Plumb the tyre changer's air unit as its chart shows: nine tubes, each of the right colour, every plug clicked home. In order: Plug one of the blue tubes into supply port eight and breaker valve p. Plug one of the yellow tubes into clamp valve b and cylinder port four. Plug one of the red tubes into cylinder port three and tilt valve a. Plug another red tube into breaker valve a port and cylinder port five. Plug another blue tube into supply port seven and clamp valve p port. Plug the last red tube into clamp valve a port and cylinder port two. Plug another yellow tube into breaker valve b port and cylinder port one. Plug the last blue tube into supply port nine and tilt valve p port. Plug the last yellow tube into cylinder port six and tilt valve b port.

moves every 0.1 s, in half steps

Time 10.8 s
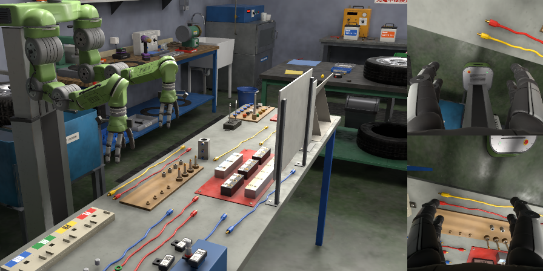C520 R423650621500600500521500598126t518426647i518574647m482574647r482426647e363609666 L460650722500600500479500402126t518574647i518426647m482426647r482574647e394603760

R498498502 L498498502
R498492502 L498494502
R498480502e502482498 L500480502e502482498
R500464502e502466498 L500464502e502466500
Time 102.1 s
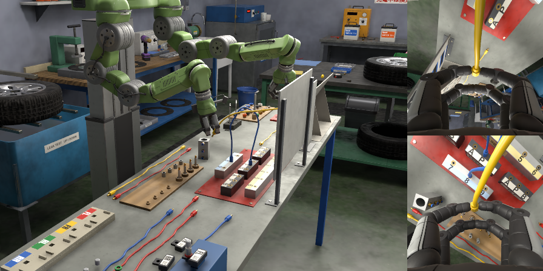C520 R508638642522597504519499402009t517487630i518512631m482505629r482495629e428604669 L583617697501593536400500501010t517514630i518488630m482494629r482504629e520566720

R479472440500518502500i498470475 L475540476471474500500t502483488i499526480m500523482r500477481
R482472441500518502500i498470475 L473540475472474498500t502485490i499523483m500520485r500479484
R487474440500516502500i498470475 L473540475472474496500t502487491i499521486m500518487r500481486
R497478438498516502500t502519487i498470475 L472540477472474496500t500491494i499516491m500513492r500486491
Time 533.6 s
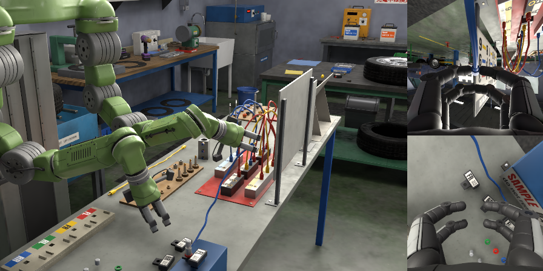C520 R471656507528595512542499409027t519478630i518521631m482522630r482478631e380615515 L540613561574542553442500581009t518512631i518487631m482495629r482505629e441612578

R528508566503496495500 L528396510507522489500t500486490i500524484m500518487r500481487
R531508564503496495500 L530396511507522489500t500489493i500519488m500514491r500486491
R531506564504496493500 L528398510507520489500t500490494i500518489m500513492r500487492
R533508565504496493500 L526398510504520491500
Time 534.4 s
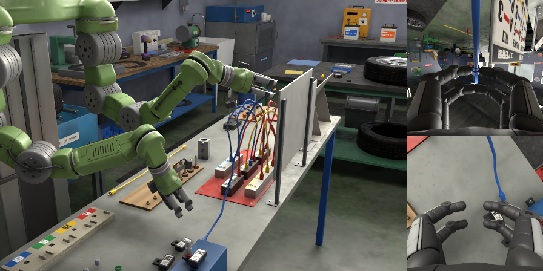C520 R485660533535592519547500412027t519478630i518521631m482522630r482478631e387616518 L553572564591529531467500595009t518513631i518488631m482495629r482505629e447603580

R520504537503496495500 L511434505501510494500
R517502533 L507444504501508496500
R513504525503498497500 L503454503500506498500
R510500521 L502460502500504498500
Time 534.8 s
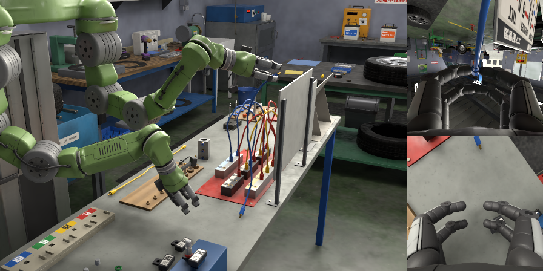C520 R489660539536591520549500413027t519478630i518521631m482522630r482478631e390616520 L555562565593526527472500596009t518513631i518488631m482495629r482505629e450599579

R505500515500498498500 L500470502500502498500
R504500511500498498500 L498480500
R503500507 L496488499
L496494499
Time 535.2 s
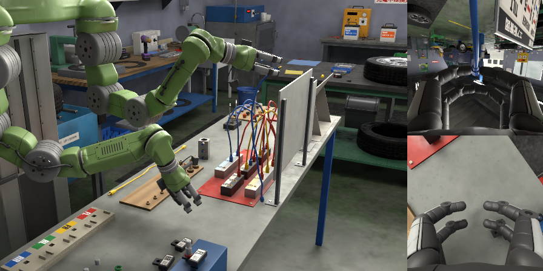C520 R490661542537591521550500413027t519478630i518521631m482522630r482478631e391616520 L555558565593526526473500596009t518513631i518488631m482495629r482505629e452596579

hold
hold
hold
hold
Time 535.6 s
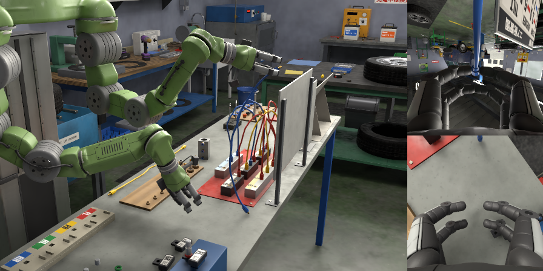C520 R490661541537590521550500413027t519478630i518521631m482522630r482478631e391616520 L555557565593526526473500596009t518513631i518488631m482495629r482505629e452596579

R496498499
hold
hold
hold
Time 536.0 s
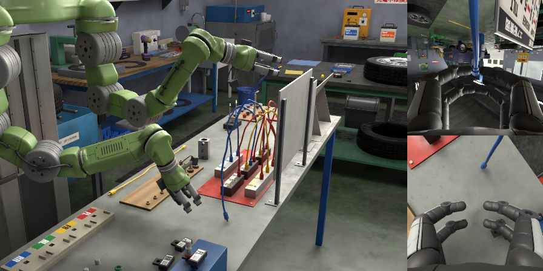C520 R490661541537590521550500413027t519478630i518521631m482522630r482478631e391616520 L555558565593526526473500596009t518513631i518488631m482495629r482505629e452596579

hold
hold
hold
hold
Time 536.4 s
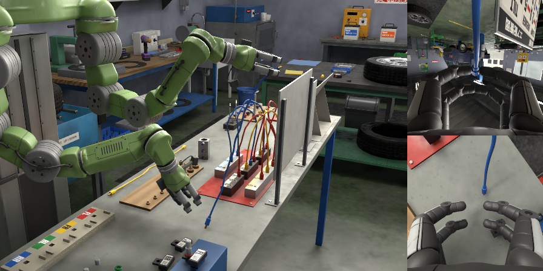C520 R490661541537590521550500413027t519478630i518521631m482522630r482478631e391616520 L555558565593526526473500596009t518513631i518488631m482495629r482505629e452596579

hold
hold
hold
hold
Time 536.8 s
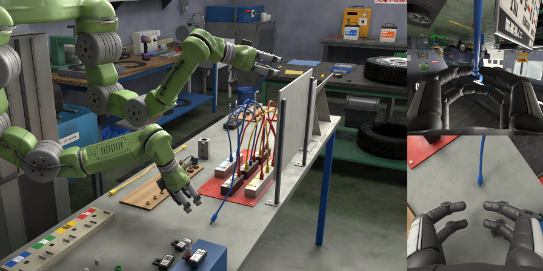C520 R490661541537590521550500413027t519478630i518521631m482522630r482478631e391616520 L555558565593526526473500596009t518513631i518488631m482495629r482505629e452596579

Li499516490
Li499516490
Li499516490
Li499516490
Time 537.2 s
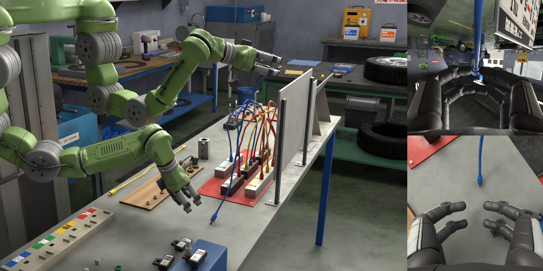C520 R490661541537590521550500413027t519478630i518521631m482522630r482478631e391616520 L555558565593526526473500596009t518513631i518488631m482495629r482505629e452596579

Li498516490
Li498516490
Li498516490
R498500500 Li498516490
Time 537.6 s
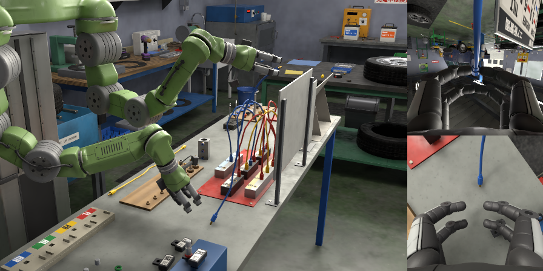C520 R490661541537590521550500413027t519478630i518521631m482522630r482478631e391616520 L555558565593526526473500596009t518513631i518488631m482495629r482505629e452596579

R504508499497498505500 Li498516490
R511518498493496513500 Li498516490
R517530496487494522500 Li498516490
R524540495484494527500 Li498516490
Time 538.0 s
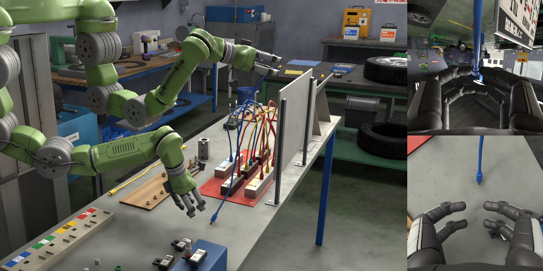C520 R493666540525595516553500415027t519478630i518521631m482522630r482478631e398614521 L555557565593526526473500596009t518513631i518488631m482495629r482505629e452596579

R531548497483494529500 Li498516490
R536548504484494525500 Li498516490
R545544520491496514500 Li498516490
R552536534 Li498516490
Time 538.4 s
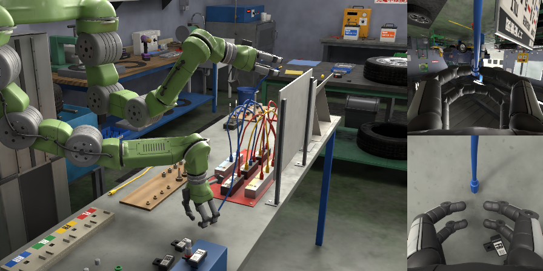C520 R500676542510599508556501417027t519478630i518521631m482522630r482478631e418607525 L556558565593526526473500596009t518513631i518488631m482495629r482505629e452596579

R541520530 Li498516490
R523504517 Li498516490
R507498506 Li498516490
Re503508503 Li498516490
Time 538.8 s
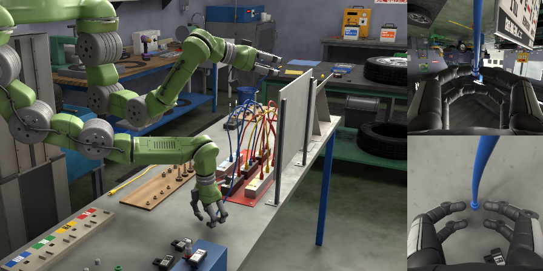C520 R507678546510599508556501417027t519478630i518521631m482522630r482478631e425603528 L556558565593526526473500596009t518513631i518488631m482495629r482505629e452596579

R496498499 Li498516490
R498498500 Li498516490
Rt500505500i500497500m500498500r500503500 L498498500i498516490
Rt500507500i500495500m500495500r500505500 Li497516490
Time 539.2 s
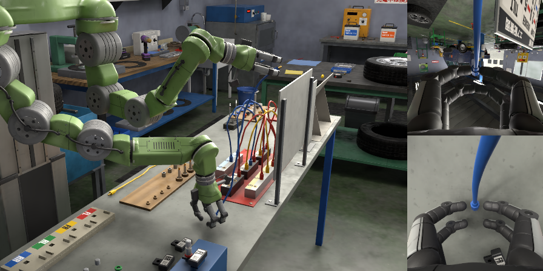C520 R507678546510599508555501417024t519480630i518520631m482521630r482479631e425603528 L556557565593526526473500596009t518513631i518488631m482495629r482505629e452596579

Ri500495500r500505500 Li497516490
Ri500495500m500495500r500505500 Li497516490
Rt500502500i500495500m500495500r500505500 Li497516490
Ri500495500m500495500r500505500 Li497516490
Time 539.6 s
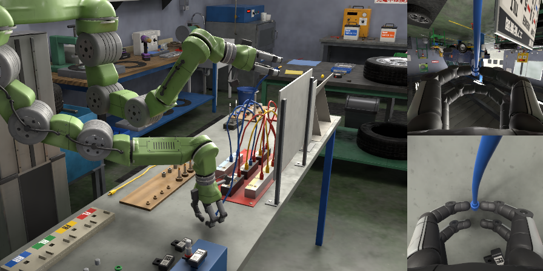C520 R507678546510599508555501417014t519485631i518515631m482516630r482484631e425603528 L556557565593526526473500596009t518513631i518488631m482495629r482505629e452596579

Rt500502500i500495500m500495500r500505500 Li497516490
Rt500498500i500500499m500495500r500505500 Li497516490
Rm500495501r500505500 Lt501491494i497516490
Rm500495501r500505500 Li497516490
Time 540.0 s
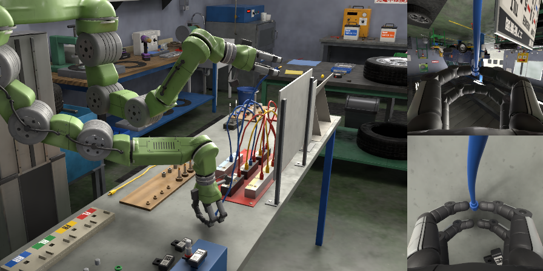C520 R507678546510599508555501417014t519484631i518514630m482510631r482491631e425603528 L556558565593526526473500596009t518513631i518488631m482495629r482505629e452596579

Rm500495500r500505500 Li497516490
Rt500502499m500499499r500501499 Li497516490
Rt500510495i500488494m500489492r500511492 Li497516490
Rt500504500i500498501m500497500r500503500 Li497516490
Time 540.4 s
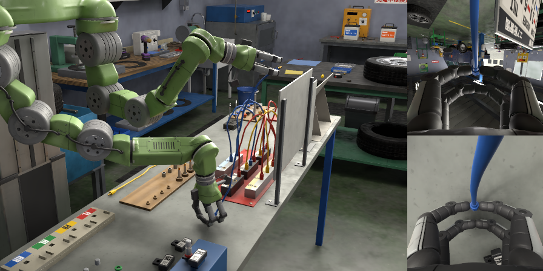C520 R507678546510599508555501417010t519486629i518513629m482506629r482494629e425603528 L556557565593526526473500596009t519513630i518488631m482495629r482505629e452596579

Rt500503499i500496499m500496498r500504498 Li497516490
Rt500510495i500486492m500486491r500514492 Li497516490
Rt500517488i500475481m500476479r500524480 Li497516490
Rt499519487i500473478m500473477r500526477 Li497516490
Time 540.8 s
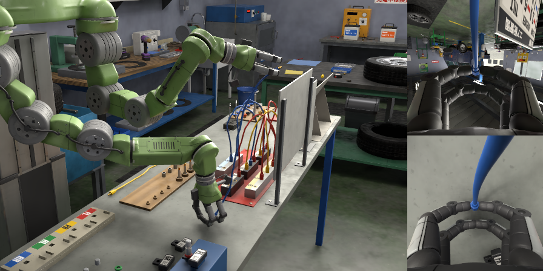C520 R507678546510599508555501417010t519487630i518513630m482506629r482495629e425603528 L556557565593526526473500596009t519513630i518488631m482495629r482505629e452596579

Rt499519487i500471478m500473477r500526478 Li497516490
Li497516490
Li497516490
Ri500471477 Li497516490
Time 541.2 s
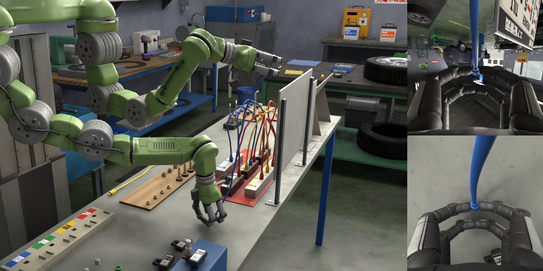C520 R507679546510599508555501417009t517488630i518513631m482505629r482495629e425603528 L556557565593526526473500596009t519513630i518488631m482495629r482505629e452596579

Li497516490
Li497516490
R498494500 L496502499500498502500i498516490
R498488500 L498508498498492508500i498516490
R497480497 L501520494495484513500i498516490
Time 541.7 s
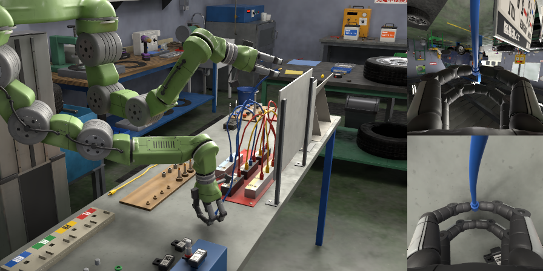C520 R507677546510599508555501417009t517488630i518513631m482505629r482495629e425603528 L556559565591529529469500595009t519513630i518488631m482495629r482505629e453595578

R497472495498502500500 L502530490492476517500i498516490
R498468491e501498496 L503538488491470521500i498516490
R501468486500504500500e503498495 L503538488491470523500t499490494i498517489m500513491r500487491
R500470482 L502538490489470522500t499488492i498520486m500516489r500484488
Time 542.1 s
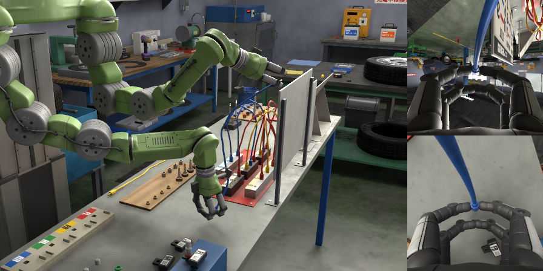C520 R507671544511599507554500416009t517488630i518513631m482505629r482495629e424603527 L557568563578544545450500587009t519513630i518488631m482495629r482505629e458589572

R500470480500506502500 L502538492487470522500t500486491i498523484m500518487r500482486
R499474477500506502500 L500538492485470521500t500484489i498525481m500521484r500479483
R500476473500506500500 L500536492483470519500t500482488i498527479m500523482r500477481
R498480471500508500500 L499538494483470519500t500480486i498529476m500525479r500475478
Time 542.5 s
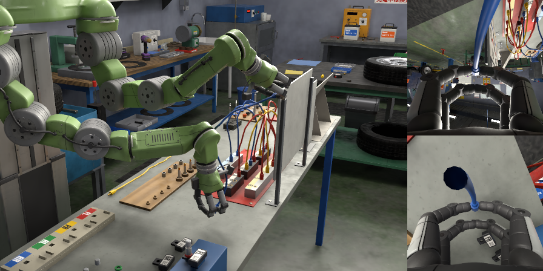C520 R508666540510599507551501414009t517488630i518513631m482505629r482495629e424602525 L557576562561558554434500575009t519513631i518488631m482495629r482505629e465579567

R500480471500508502500i499471476 L501540494482470518500i498529476
R501482469500508502500 L502538492480468516500i498530476
R503482470498508502500i499471476 L500538492480468514500i498530476
R501484469498508502500i499471476 L497538493479470514500i498530476
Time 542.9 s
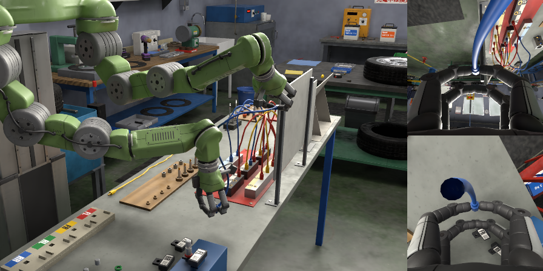C520 R509662532510599505544500410009t517488630i518513631m482505629r482495629e425600523 L558586560538573557417500555009t520512631i518488631m482495629r482505629e472568565

R501484469500508500500i499471476 L495538495479470514500i498529476
R499484469500508500500t501519487i498471476 L493538494477470511500i499529476
R499484469500508502500i498471476 L489538493477470509500i499529476e530472505
R499486467500508502500i498471476 L487536495478470507500i499529476e529488507
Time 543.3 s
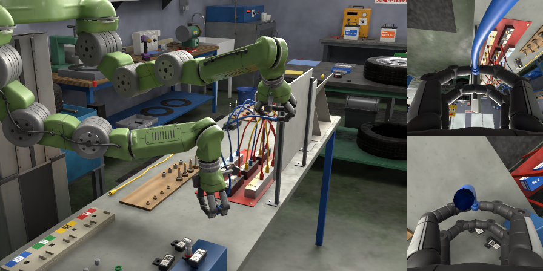C520 R509660526509599505540501408009t518488630i518513631m482505629r482495629e425598520 L557594559521583552407500538009t520512631i518488631m482495629r482505629e478559566

R501486467500508500500i498471476 L487536495476468507500t498481485i499529476e527494508
R501486469498506500500i498471476 L484534497476468507500e522494513
R499484469498506500500i498471476e506494493 L480534496476468505500e515500516
R499484469500508500500i498471476e509498486 L478532497477468503500
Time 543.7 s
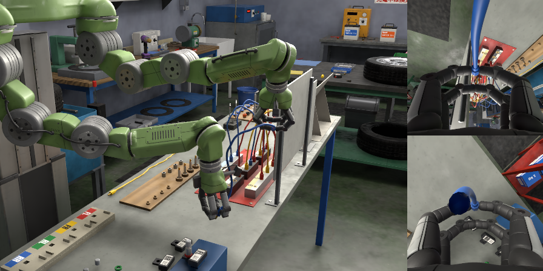C520 R510657520509599504535500406009t518488631i518513631m482505629r482495629e426597518 L554603558506591540401500515009t519512631i518487631m482495629r482505629e482559568

R497484469500508500500i498471476e507496485 L474532496477468501500t500482486i499529478m500524481r500476480
R497484469500506500500i498471476 L472532496477468501500i499529477e495522521
R495484468500506500500i498471476 L470532497478468499500t500485489i499525482m500520485r500479484
R495484468500506500500i498471476 L468532497480468500500i499524483m500519486r500480485
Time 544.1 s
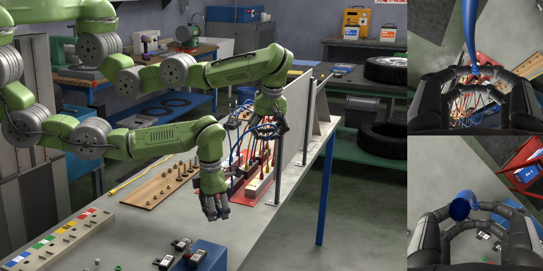C520 R510655513509600504530501405009t518488631i518513631m482505629r482495629e426597515 L549610557498597525400500491009t520512631i518488631m482495629r482505629e480563573

R497482469498506500500i498471476 L468526497480468498500t499487491i499521485m500517488r500483487
R494484470498506500500i498471476 L464528498480466496500t499490494i499517490m500513492r500487492
R495482468500506498500i498471476 L461528500479466495500t499491494i499516490m500511492r500488492
R494482470500506498500i498471476 L457528499481468494500t499490493i499517489m500513491r500487491
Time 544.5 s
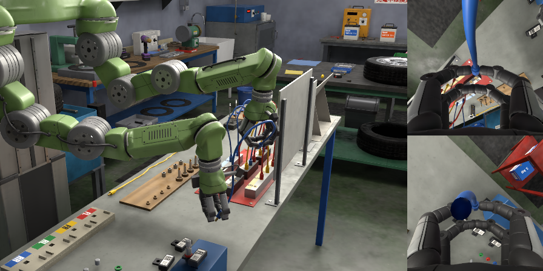C520 R510651505510599503525500403009t518488631i518513631m482505629r482495629e426596512 L541618555498600507407500464009t519513631i518488631m482495629r482505629e473569579

R492484470500504498500i498471476 L457526499483468494500t499488492i499520487m500516489r500484489
R492482470500504498500i498471476 L455524498483466492500t499489493i499517489m500513491r500487491
R492482470500504498500i498471476 L453524498483466492500t500487492i499520487m500516489r500484489
R492484470500506500500i498471476 L453524498484466490500t500489493i499517489m500513491r500487491
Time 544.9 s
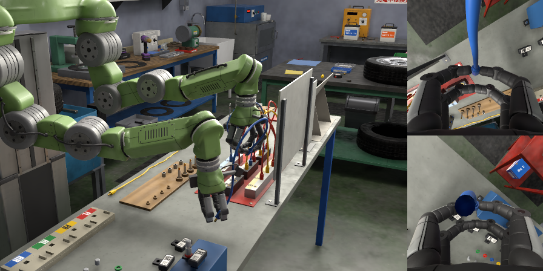C520 R509647499511599503522501402009t518488631i518513631m482505629r482495629e425595509 L532623555504600495419500442009t518513631i518488631m482495629r482505629e461578585

R492482470500506498500i498471476 L453524498484466490500t500487492i499520487m500516489r500484489
R492480472i498471476 L453526498486466489500t500488492i499520487
R490482471498504498500i498471476 L453524498487466487500t500490494i499516490m500512493r500488492
R492482472498504498500i498471476 L455524498489466487500t501488492i499519488m500514490r500486490
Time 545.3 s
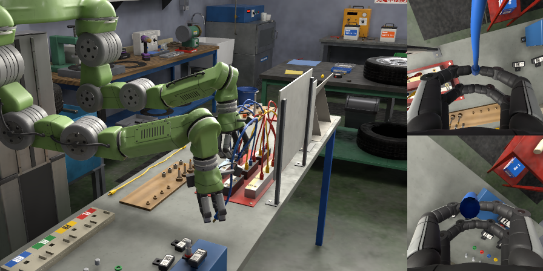C520 R508644494513599503519500402009t518488631i518513631m482505629r482495629e424594506 L524628554515598488434500425009t518513631i518488631m482495629r482505629e446587591

R490482471500504498500i498471476 L455524498489468487500t500486491i499521486m500517488r500483488
R490482471500504498500i498471476 L456526496489468485500t500485489i499524483m500519485r500480485
R492482472i498471476 L454526496491466484500t500483488i499526480m500522483r500478482
R492480472500502498500i498471476 L455524498491466484500t500481486i499529477m500524480r500476480
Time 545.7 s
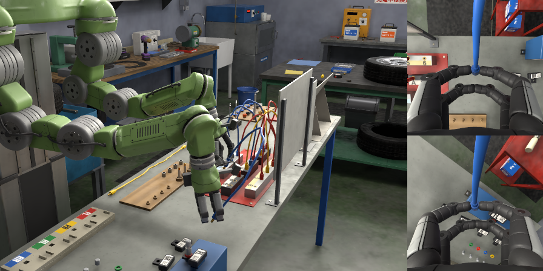C520 R506640487514599503516500401009t518488631i518513631m482505629r482495629e423593504 L515634553531594486457500410009t519513631i518488631m482495629r482505629e431596596

R490480471501504496500i498471476 L456524496491466484500t500480485i499530476m500525479r500475478
R490482473i498471476 L462522498493470484500i499530476
R492488480498502498500i498471476 L470518497497476487500i499530476
R494492488i498471476 L480512498498484491500
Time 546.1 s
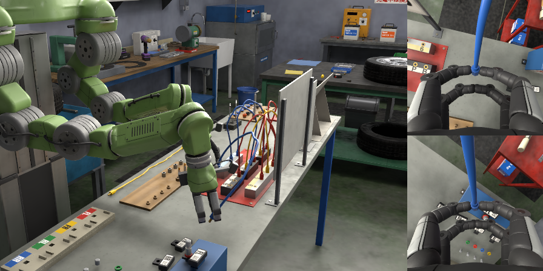C520 R505637481516599502514500401009t518488631i518513631m482505629r482495629e422592501 L508638553543590489476500403009t518513631i518488631m482495629r482505629e419601601

R497496495i498471476 L490506500t501483488i499526480m500522483r500478483
Ri498471476 Lt501487491i499522485m500517488r500483488
Ri498471476 Lt501491494i499516490m500512493r500488492
Ri497471476 Li499516490
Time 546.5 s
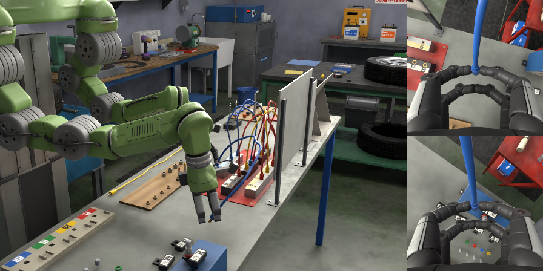C520 R505637481516599502514500401009t518488631i518513631m482505629r482495629e422592501 L508638553544589490478500402009t519513631i518488631m482495629r482505629e418601602

Ri497471476 Li499516490
Ri497471476 Li499516490
Ri497471476 Li499516490
Ri497471476 Li499516491
Ri497471476
Ri497471475
Ri497471475 B498503500
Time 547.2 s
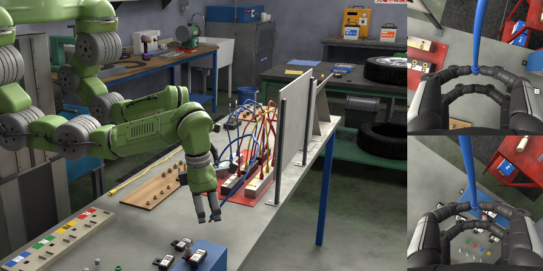C520 R505637481516599502514500401009t518488631i518513631m482505629r482495629e422592501 L507638553544589490478500402009t519513631i518488631m482495629r482505629e418601602

Ri497471476 B494511501
Ri497471476 B489522501
Ri497471476 B485532502
Ri497471475 B480541502
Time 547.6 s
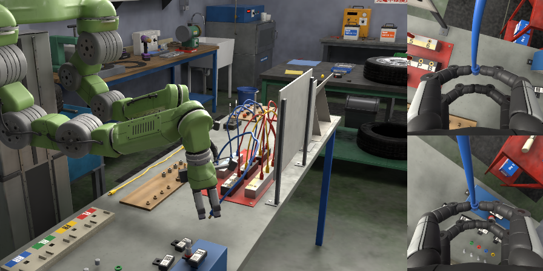C520 R505637486516599503515500401009t518488631i518513631m482505629r482495629e422592511 L507638558544589490478500402009t519513631i518488631m482495629r482505629e418601611

Ri497471475 B476548503
Ri497471475 B473554503
Ri497471476 B471558503
Ri497471476 B470560503
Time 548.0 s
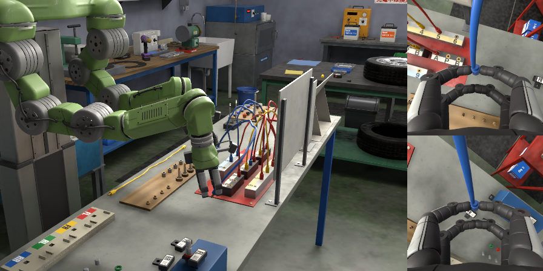C520 R507637513516599502516500401009t518488631i518513631m482505629r482495629e424592536 L508638585544589490479500402009t519513631i518488631m482495629r482505629e418601636

Ri497471475 B470560503
Ri497471475 B470559503
Ri497471475 B472556503
Ri497471475 B475550503
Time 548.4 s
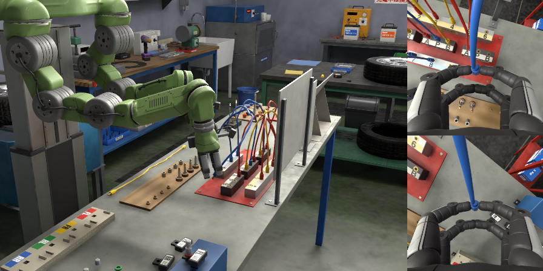C520 R508637546516599502516500401009t518488631i518513631m482505629r482495629e425592564 L509638618544589490480499402009t519513631i518488631m482495629r482505629e418601665

Ri497471475 B479543503
R497500493i497471475 B483535502
Ri497471475 B487525501
Ri497471475 B492515500
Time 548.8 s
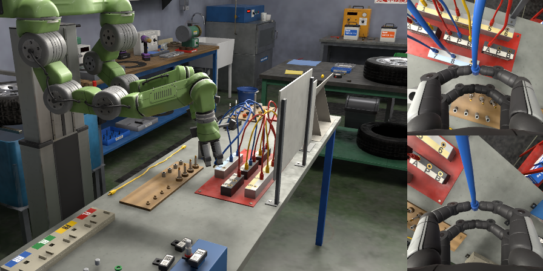C520 R509636564516599502517499401009t518488631i518513631m482505629r482495629e425592582 L509638636544589490480499402009t519513631i518488631m482495629r482505629e418601682

Ri497471475
Ri497471475
Ri497471475
Ri497471475
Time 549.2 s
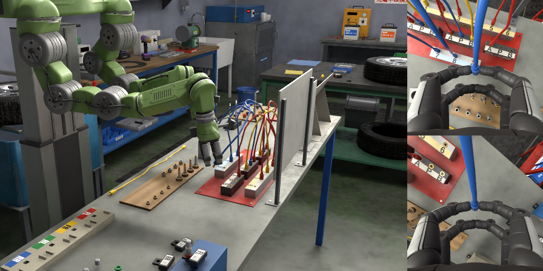C520 R508637565516599503517500401009t518488631i518513631m482505629r482495629e425592583 L509638637544589491480500402009t519513631i518488631m482495629r482505629e418601684

Ri497471475
Ri497471475
Ri497471475
Ri497471475
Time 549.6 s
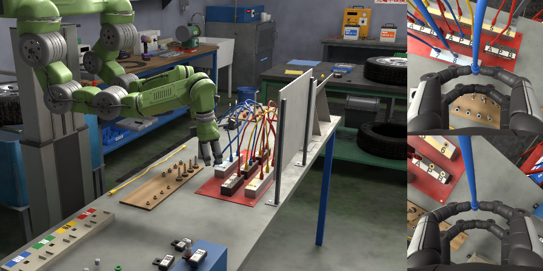C520 R508637566516599502517500401009t518488631i518513631m482505629r482495629e425592584 L509638637544589491480500402009t519513631i518488631m482495629r482505629e418601684

Ri497471475
Ri497471475
Ri497471475
Ri497471475
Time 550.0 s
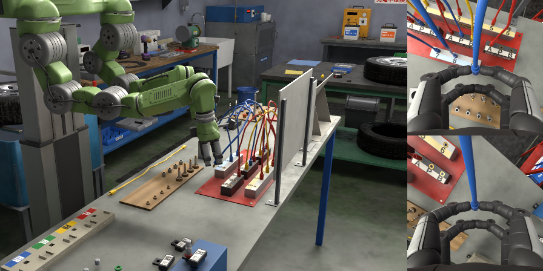C520 R509637566516599503517500401009t518488631i518513631m482505629r482495629e425592584 L509638637544589491480500402009t519513631i518488631m482495629r482505629e418601684

Ri497471475
R499500506i497471475 L494514501500502498500
R499504512i497471475 L489534495499506496500
R502508519i497471475 L495558495499510494500
